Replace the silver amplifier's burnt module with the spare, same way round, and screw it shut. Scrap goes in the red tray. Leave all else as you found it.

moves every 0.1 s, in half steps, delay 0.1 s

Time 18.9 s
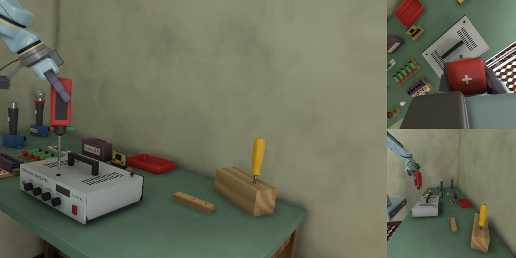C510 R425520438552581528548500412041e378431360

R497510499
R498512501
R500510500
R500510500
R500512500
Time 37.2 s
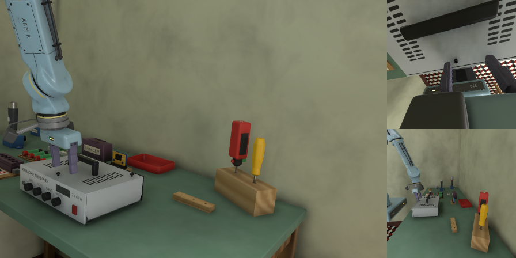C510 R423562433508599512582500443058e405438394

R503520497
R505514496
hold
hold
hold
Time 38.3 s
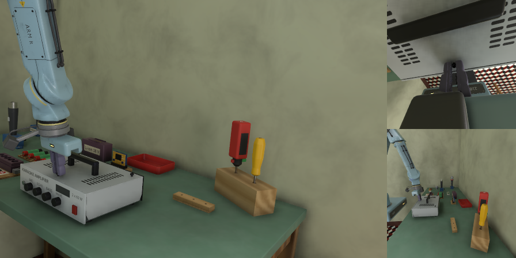C510 R424565433508599512582500443008e406440397

hold
R500498500
R500494500
R500488500
R500480500
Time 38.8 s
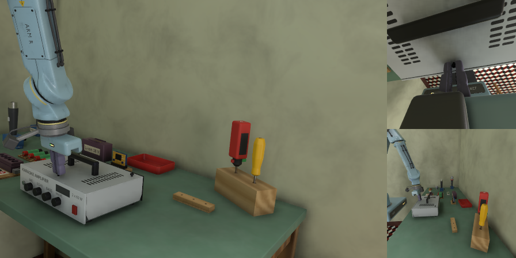C510 R424564433508599512582500443008e406439395

R503468501
R512456502e494486453
R532452509
R561454517
R581460524
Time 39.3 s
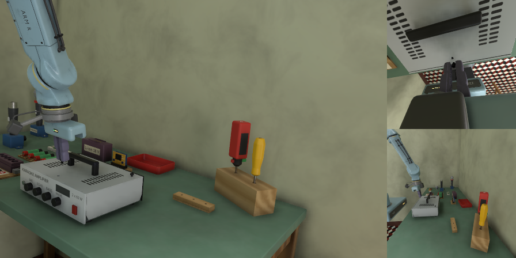C510 R429554434508599511582500443008e405436385

R591468524
R598474525
R598482525
R596490524
R600502525500500500500
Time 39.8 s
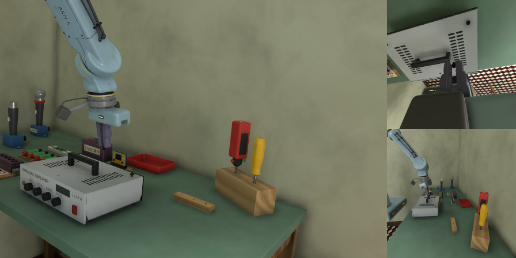C510 R454546440508599511582500443008e418441385

R598518525
R594532525
R587544524
R584556522
R580562522
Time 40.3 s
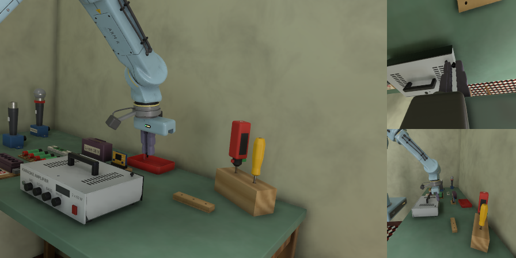C510 R480554446508599511582500443008e437454392

R579564520
R577564521
R577564521e562576521
R568558518
R551546514
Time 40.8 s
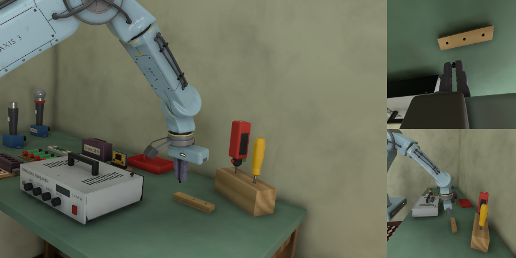C510 R501571451507599511582500443008e454473397

R530530510
R513514506
R503502501
hold
hold
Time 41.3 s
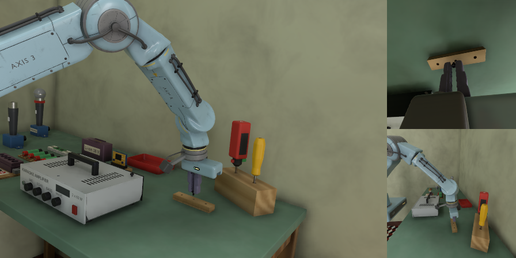C510 R507576452508599511582500442008e457478399

R501504497
R504508494
R504510494
R502508499
R500506500
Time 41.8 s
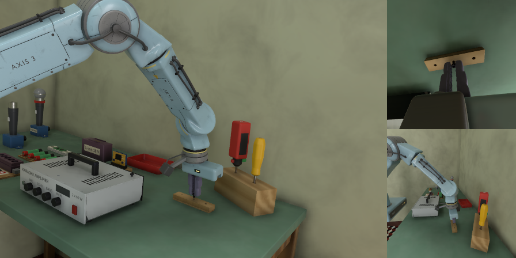C510 R508578451508599511582500442008e458479399

R500506500
R500508500
R500510500
R500508500
R500508500
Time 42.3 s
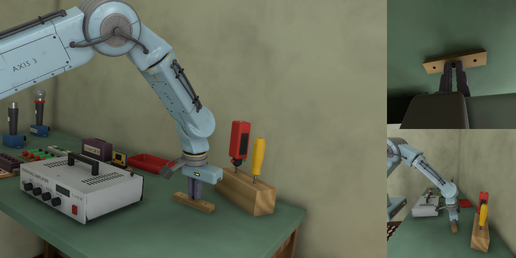C510 R508580451508599511582500442008e458480399

hold
hold
R500502500500500500511
hold
hold
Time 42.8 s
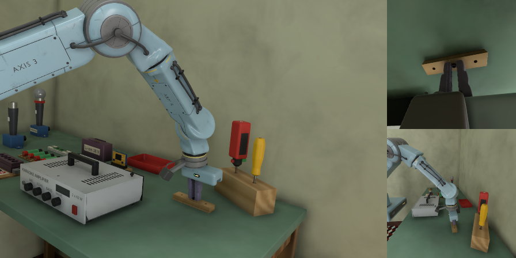C510 R508581451508599511582500442019e458480399

R500502500
hold
R498498501
R496494501
R497484503
R494476502
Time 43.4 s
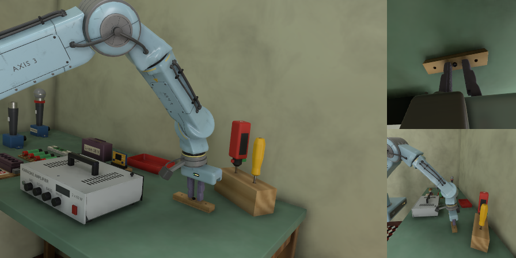C510 R507579452508599511582500442019e458479399

R475472508
R451472513
R428464520
R416458521
R410456523
